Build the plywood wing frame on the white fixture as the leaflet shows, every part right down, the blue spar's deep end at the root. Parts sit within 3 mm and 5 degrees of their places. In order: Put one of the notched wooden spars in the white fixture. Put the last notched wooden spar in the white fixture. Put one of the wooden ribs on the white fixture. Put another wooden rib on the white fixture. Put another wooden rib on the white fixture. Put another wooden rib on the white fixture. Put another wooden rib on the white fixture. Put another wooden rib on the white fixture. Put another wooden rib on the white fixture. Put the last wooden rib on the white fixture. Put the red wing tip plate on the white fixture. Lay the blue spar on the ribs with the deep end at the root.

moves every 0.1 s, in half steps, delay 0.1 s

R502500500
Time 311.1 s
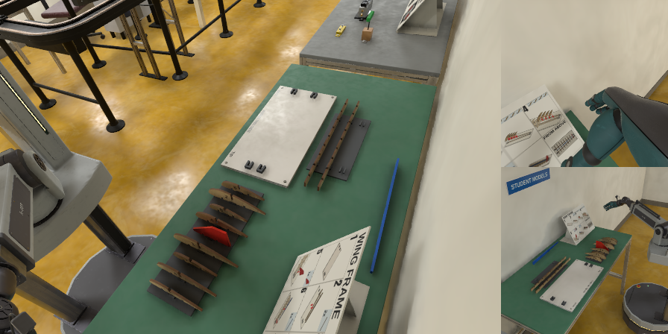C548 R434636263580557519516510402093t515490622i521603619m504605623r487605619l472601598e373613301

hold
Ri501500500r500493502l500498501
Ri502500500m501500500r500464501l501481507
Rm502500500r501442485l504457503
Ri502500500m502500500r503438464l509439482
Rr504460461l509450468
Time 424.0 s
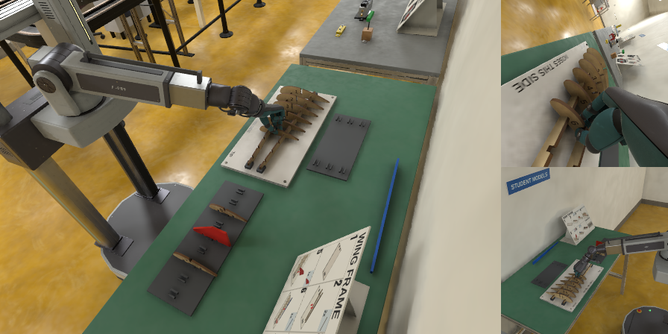C548 R501688469532592479550502586004t515536622i524555621m506556623r492528565l483531556e449634457

Rt500499500i500501500m500501500r500500499
R502498496t500497500i500503501m500503500
Rt500493500i500508502m500507500r500500503l500500503
Rt500491500i500511501m500510500l500500508
R500492498t501494500i500509501r499502509l500500506
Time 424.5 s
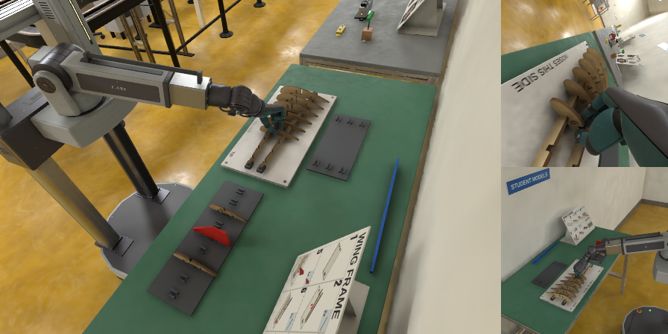C548 R501688469532592479550502586011t514534622i524559622m506559623r492528565l483530557e450633456

R500478498i500505500l500501509
R498460494r500501505
R494446488t500502500i500499499r500502505l500501505
R482448464t500504500i500496500m500496500l500502505
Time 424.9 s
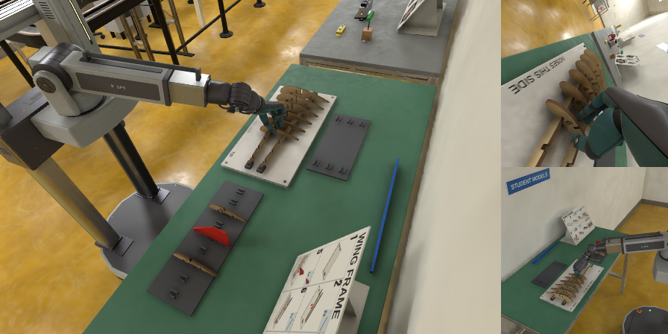C548 R501684469532592479550502586025t515528622i524567623m506567623r491530575l482531566e449630456

R466464432t500505499i500497500m500499500l500501503
R454480410t501508498i499496500m500497499r500499497l501500499
R450490404500498500500t500501500i500499500m500499500r500499500l500500501
R450496402t500501500i500498500m500498500
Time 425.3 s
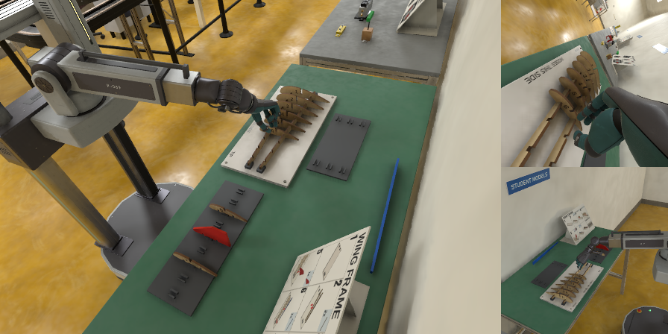C548 R494675456532592479550502586017t515533621i524564623m506565622r492532578l482532569e443623446

R452498402t500504499i500496499m500496499r500500498l500500499
R452500402t499498501i500501500m500500501r500501500l500501501
R452500404i500502500
R450498402500498502500m500502501
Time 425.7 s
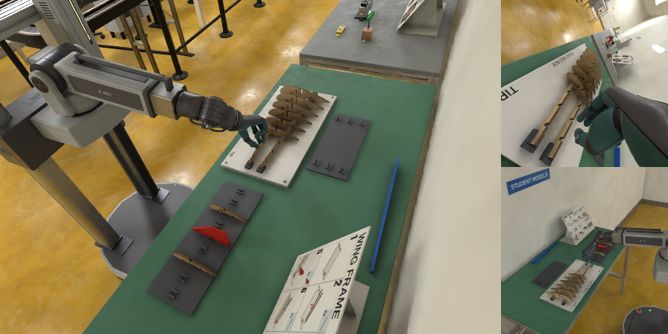C548 R483674436533592480549501587011t516536621i523561622m506562622r492531577l482532568e433622430

R450498402
R452500402l500500501
R452500404
R452498404
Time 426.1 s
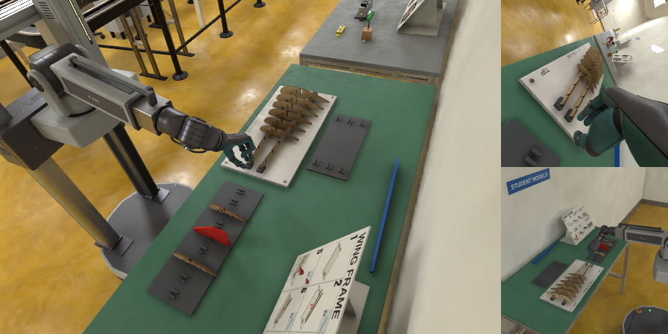C548 R474674418533592481549501587017t515532622i524564623m506564623r492532578l482532570e425622413

R450498402498498500500
R452500402
R452500402
R452500402500500502500
